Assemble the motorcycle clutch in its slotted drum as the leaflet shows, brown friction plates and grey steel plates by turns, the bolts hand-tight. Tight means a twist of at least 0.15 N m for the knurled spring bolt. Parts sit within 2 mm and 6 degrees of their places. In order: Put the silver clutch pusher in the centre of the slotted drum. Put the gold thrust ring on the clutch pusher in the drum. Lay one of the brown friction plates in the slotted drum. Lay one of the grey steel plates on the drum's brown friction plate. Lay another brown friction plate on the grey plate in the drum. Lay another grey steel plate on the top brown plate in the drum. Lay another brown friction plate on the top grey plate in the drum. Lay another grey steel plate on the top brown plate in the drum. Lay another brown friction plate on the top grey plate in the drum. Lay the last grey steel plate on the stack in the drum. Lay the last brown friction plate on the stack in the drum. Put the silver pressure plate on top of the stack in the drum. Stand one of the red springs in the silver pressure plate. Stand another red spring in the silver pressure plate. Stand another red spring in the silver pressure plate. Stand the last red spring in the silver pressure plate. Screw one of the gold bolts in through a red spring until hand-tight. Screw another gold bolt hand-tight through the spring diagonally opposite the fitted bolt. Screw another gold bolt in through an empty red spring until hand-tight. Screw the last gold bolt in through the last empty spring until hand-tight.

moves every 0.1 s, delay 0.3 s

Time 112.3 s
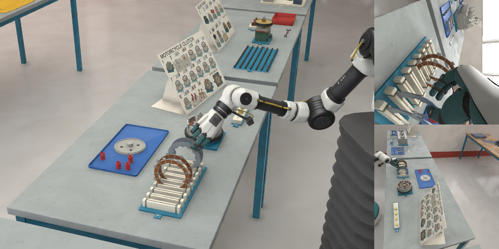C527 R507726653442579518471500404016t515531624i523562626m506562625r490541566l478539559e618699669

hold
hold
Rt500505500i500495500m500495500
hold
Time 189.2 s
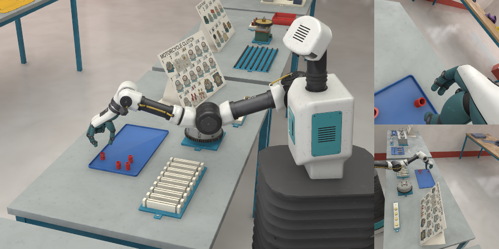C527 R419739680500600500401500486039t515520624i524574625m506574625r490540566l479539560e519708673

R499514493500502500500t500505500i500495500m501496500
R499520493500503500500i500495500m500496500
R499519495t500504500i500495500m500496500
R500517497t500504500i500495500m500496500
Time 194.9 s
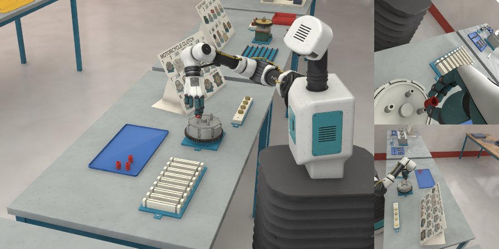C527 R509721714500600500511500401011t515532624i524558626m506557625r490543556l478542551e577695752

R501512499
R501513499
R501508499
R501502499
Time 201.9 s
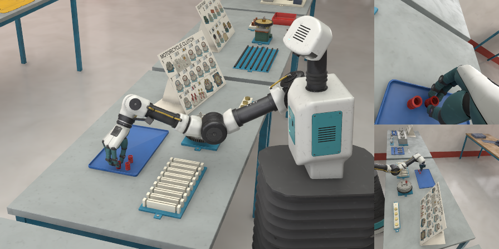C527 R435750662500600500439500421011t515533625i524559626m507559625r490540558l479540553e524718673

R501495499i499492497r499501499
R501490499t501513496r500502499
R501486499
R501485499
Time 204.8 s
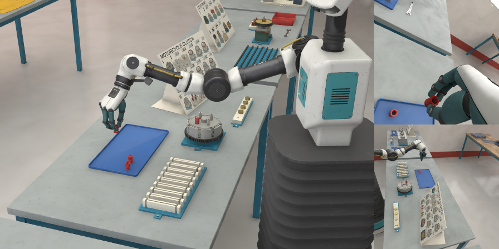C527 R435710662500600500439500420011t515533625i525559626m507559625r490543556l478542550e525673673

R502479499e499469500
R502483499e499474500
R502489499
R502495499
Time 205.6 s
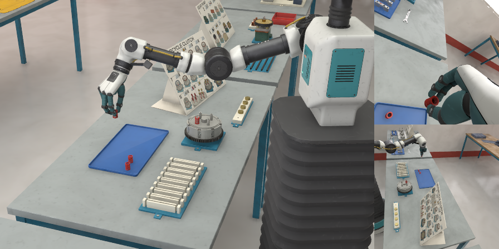C527 R435696662500600500439500420011t515533625i525559626m507559625r490543556l478542550e526655673

R509495507500498501500
R517493515500496503500
R527491527500494505500
R534490534500492506500
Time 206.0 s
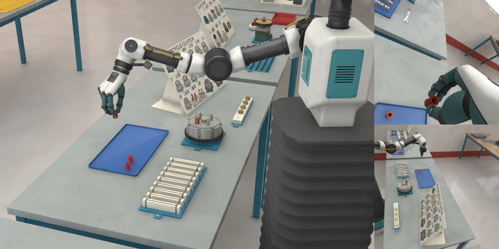C527 R435696662500600500439500420011t515533625i525559626m507559625r490543556l478542550e526655673

R542489542500491507500
R547489547499490508500
R550490550499489509500
R551492550499489508500
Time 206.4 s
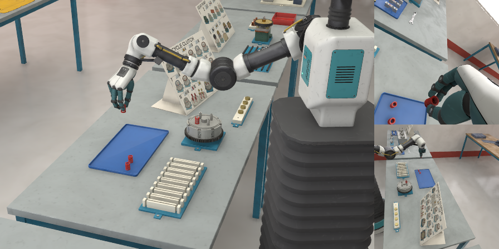C527 R443694672494600500445496416011t516533624i525559626m507559625r490543556l478542550e532668680

R552495549500489506500
R552499548500489504500
R553504545500489502500
R553510543500489500500
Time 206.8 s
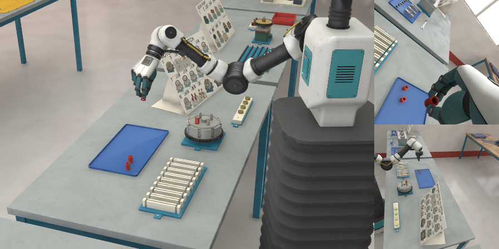C527 R461691691482598498458490410011t516533624i525559626m507559625r490543556l478542550e547680704

R554517539501490496500
R553524534502491493500
R551531529503492490500
R548536526503493488500
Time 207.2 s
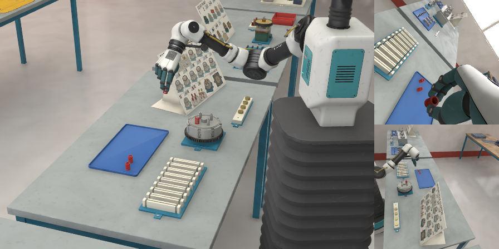C527 R481693709478598496472490404011t516533624i525559626m507559625r490543556l478542550e570675732

R541538521503494488500t501513496i498491497m499496499
R534536517503495490500
R523530511502496494500
R513523506501498496500
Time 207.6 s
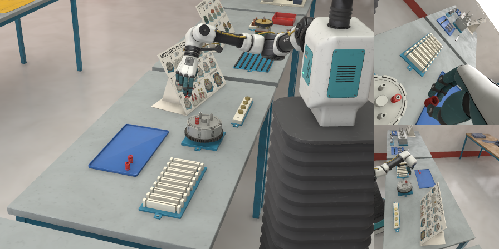C527 R502705722490599498483496402011t516533624i525559626m507559625r490543556l478542550e586663746

R506513502
R502505499
R500499499501500500500
R500498499
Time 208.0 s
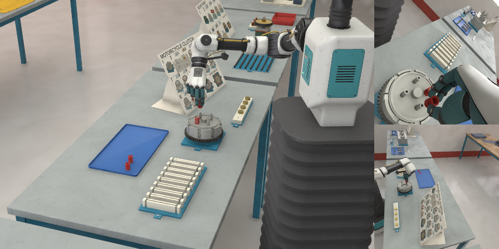C527 R512718728500600500488500401011t515533624i525559626m506559626r490543556l478542550e590664746

hold
hold
hold
R499499499
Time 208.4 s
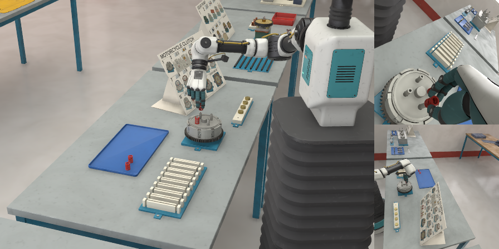C527 R512720728501600500488500401010t515533624i525559626m506559626r490543556l478542550e590665746

hold
hold
hold
R500503498
R500507498
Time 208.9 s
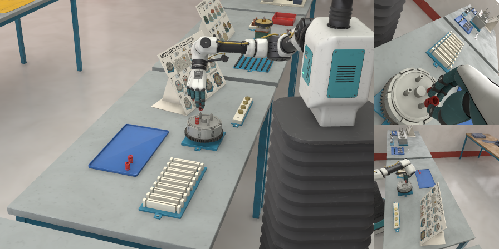C527 R512720728501600500488500401010t515533624i525559626m506559626r490543556l478542550e590666745

R500509498
R500508499
R500509499
R501510499
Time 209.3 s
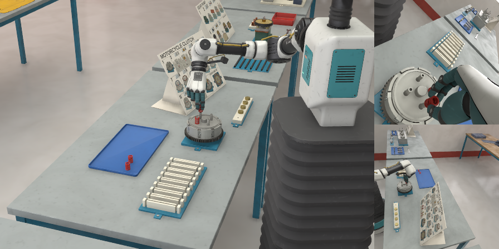C527 R512722728501600500488500401010t515533624i525559626m506559626r490543556l478542550e590667744

R501511499
R501511499
R500507499
hold
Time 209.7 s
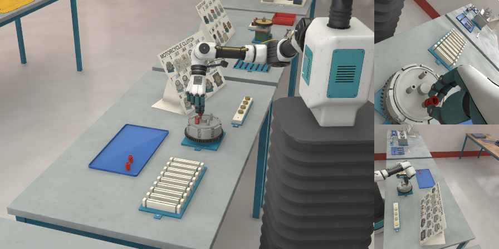C527 R512726728501600500488500401010t515533624i525559626m506559626r490543556l478542550e590671742

hold
hold
Rt502506498i499495499m500498499
Rt500501500i500499500m500499500
Rt500498500i500502500m500502500
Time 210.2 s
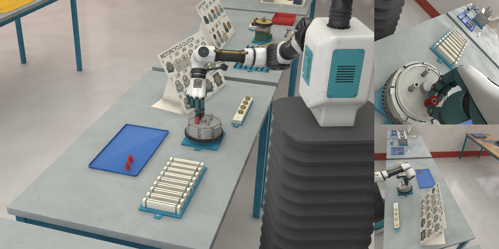C527 R512729728501600500488500401010t515533624i525559626m506559626r490543556l478542550e589673741

Rt500496500i500504500m500505500
Rt500490499i501511499m500512499r500499502l500499501
Rt500486500i500514499m500514500r500496504l500499503
Rt500491500i500517499m500510500r500499505l501498506
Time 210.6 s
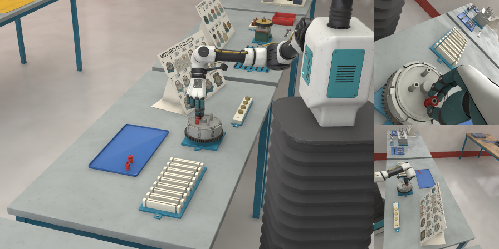C527 R512729728501600500488500401014t515531625i525560626m506560626r490543556l478542550e589673741

Ri499516499m500507500r500497505l500500504
Ri498511499m501505500r500500506l500499503
Ri498501500l500500502
R500494498i500495501m501506501
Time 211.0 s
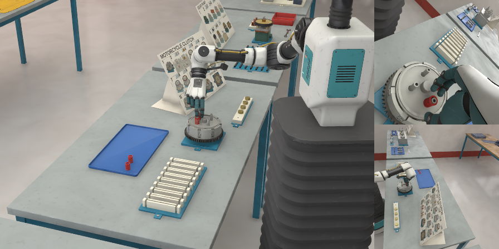C527 R512729728500600500488500401039t515519624i525575625m506571625r490541560l479540555e589673741

R501483498i501493501r500500502l501500502
R500478497500503500500m500504501
R497481497499507499500m500499500l500500502
R491488491496513497500m500497500
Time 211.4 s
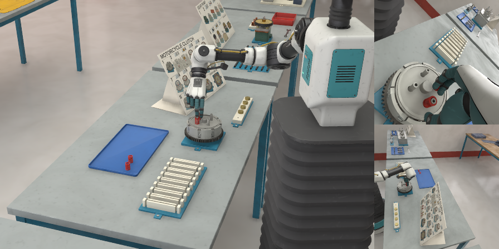C527 R512728728500600500488500401042t515519624i523578625m507575625r490541565l478540557e589673741

R481490481492517495500
R470493471488520492500
R460496462484521490500l501499500
R455500456484520489500
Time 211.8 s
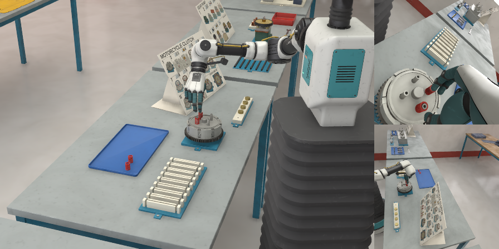C527 R510722725503600497476497403040t515519624i524574625m507575625r490540566l478540559e590668744

R453502453486519490500
R452504453490518493500
R452505453496518496500
R452507454502518498500
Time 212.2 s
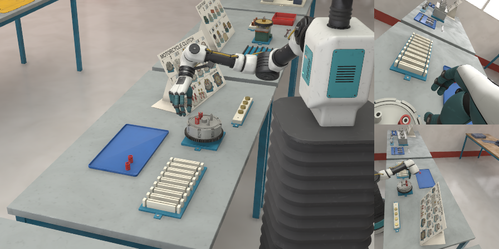C527 R495721710513596474449484415040t515519624i524574625m507574625r490540566l479539559e579680732

R452508454507518500500
R452509454512519501500
R452511454516519502500
R452513455519521502500
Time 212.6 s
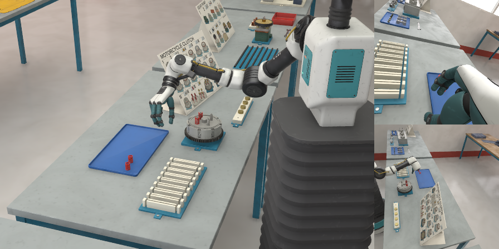C527 R476724691512594467429484431040t515519624i524574625m507574625r490540566l479539559e565688713

R454516457519523502500
R459517462518525502500
R469518471515525502500
R481516481510521502500
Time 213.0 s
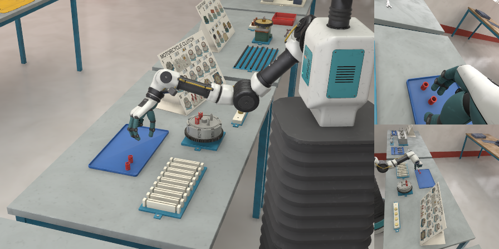C527 R456729674505599483413496450040t515519624i524574625m507574625r490540566l479539559e553691687

R491514491506517501500
R497509498503511501500
hold
R501500500501502501500
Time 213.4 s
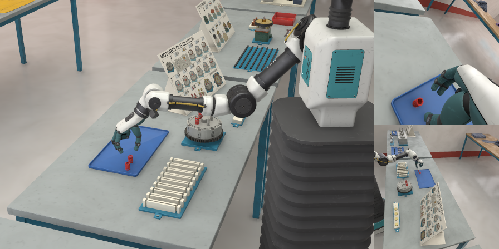C527 R445736663501600498402501478040t515519624i524574625m507574625r490540566l479539559e547687666

hold
hold
R501507497t500505500i500496500m500495500
R501516494
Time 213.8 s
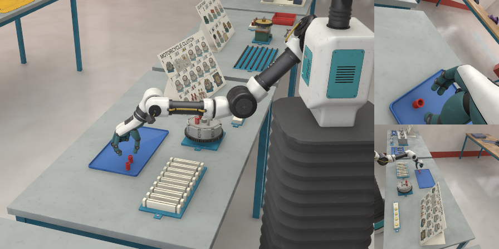C527 R444738663500600500401500486040t515519624i524574625m507574625r490540566l479539559e547686663

R501521493t500505500m500495500
R501520495t500505500i500496500m500495500
R501517497t500504500m500495500
R502514498t500504500i500496500m500495500
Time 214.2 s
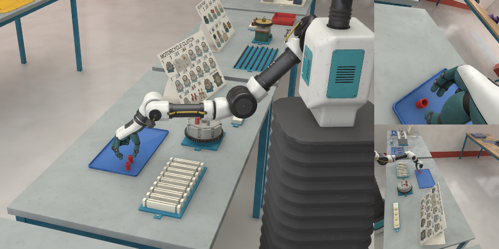C527 R444742662501600500401501486032t515523624i524571625m507570625r490540566l479539559e547686663

R501508499t500505500i500496501m500495500
Rt500505500m500495500
Rt500505500i500495500m500495500
R501497499t500505500i500493500m500495500
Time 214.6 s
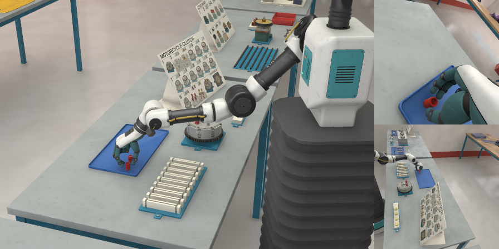C527 R444749661501600500401501486023t515528625i524567625m507564625r490540566l479539559e545685662

Rt500503500i500493500m500497500
Rt500500499i500494500m500500499
Rt500505499i499498499m499497499
Rt501510497i499498498m499495498r500500498l500501499
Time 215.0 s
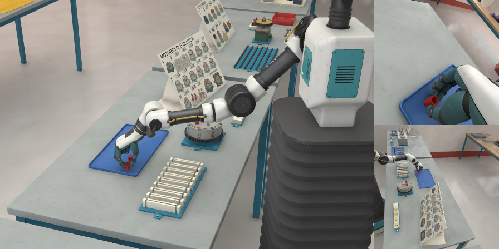C527 R444750661500600500401500486013t515532625i524561626m507559626r490540566l479539559e545685662

Rt501512497i499498498r500500497l500500497
Ri499496498l501500497
Rr500500497l501500497
R502498499i499495499r500500497l501501498
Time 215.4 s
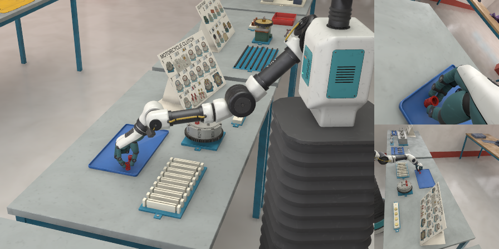C527 R444750661500600500401500486012t515533625i524560626m506558625r490540565l479539559e545685662

Rm500495498l500500498
Rr500500497l500500498
Rl500500498
Rr500500497l500501498
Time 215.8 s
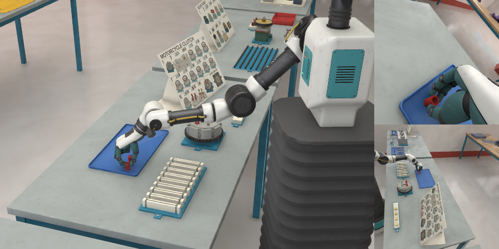C527 R444750661500600500401500486011t515533624i524560625m506558625r490540562l479540555e545685662

Rt501510497i499494498r500501497l500501498
Rt501511497
Rl500501499
R501491500m500494497r499501499l500501499
R501480500
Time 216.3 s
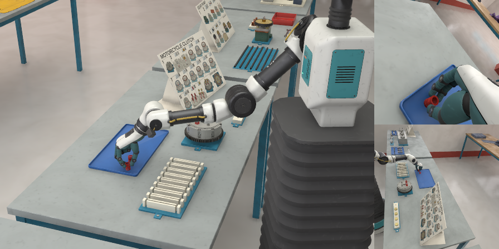C527 R444750661500600500401500486011t515533624i524560626m506558625r490540558l479540552e546685662

R505471502501501500500
R512465506502502499500r500502499
R523463514503504497500
R534464523504505496500t501513496
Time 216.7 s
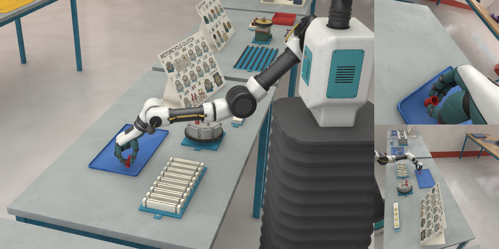C527 R444746661500600500401500486011t515533624i524560625m506558625r490541557l478541551e546686662

R544467530505506494500
R550470535506507493500
R553473537506507493500
R554477538506508493500
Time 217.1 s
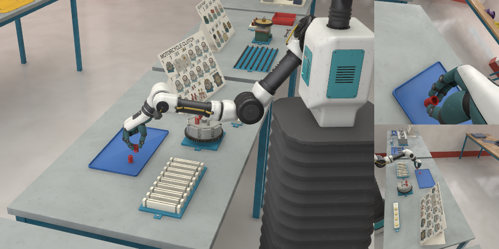C527 R454732668503600504400504492011t515533624i524560625m506558625r490543556l478541551e553692663

R555479538505509494500
R556481539504510496500
R558484539503512498500
R559487539501514500500
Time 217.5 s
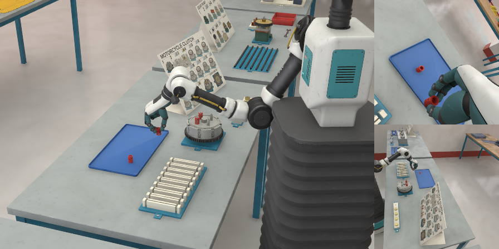C527 R474723683512599511401512502011t515533624i524560625m506558625r490543556l478541551e564700668

R560491539499518504500
R560495538496521508500
R557500534495524510500
R549503528495524510500
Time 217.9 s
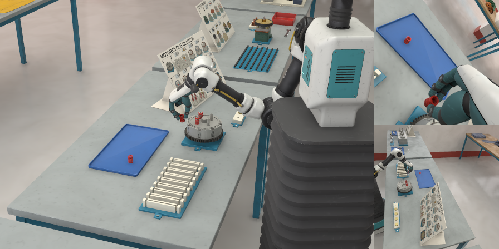C527 R496717699515598511403512520011t515533624i524560625m506558625r490543556l478541551e578706681

R535505519496522508500
R520506509498518505500
R508504503499512502500
hold
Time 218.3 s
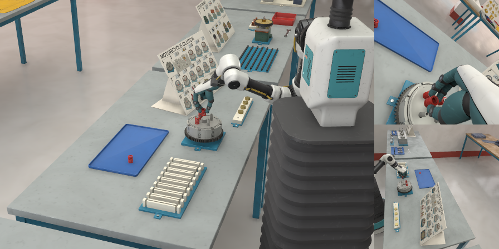C527 R517718712503600502412502548011t515533624i524560625m506558625r490543556l478541551e607703707

R499500499
hold
hold
hold
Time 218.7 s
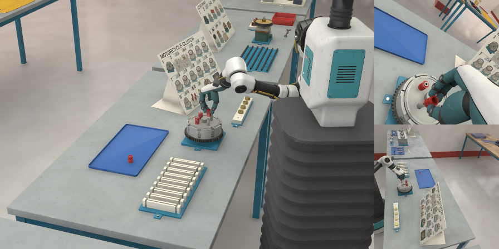C527 R520719713500600500420500560011t515533624i524560625m506558625r490543556l478541551e614701710

hold
R498499498
hold
R498500498
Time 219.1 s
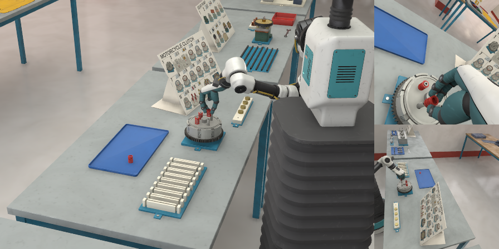C527 R521720713500600500420500560011t515533624i524560625m506558625r490543556l478541551e614701710

hold
hold
hold
R500504499t500512497i498494498
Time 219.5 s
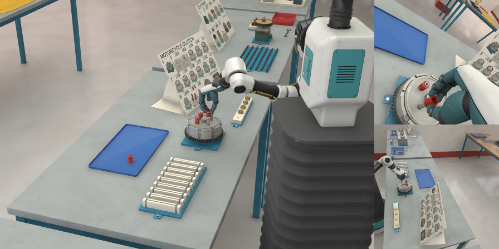C527 R520720713500600500420500560011t515533624i524560625m506558625r490543556l478541551e614701709

R501508499
R501510498
R500509498
R499510498
R499511499
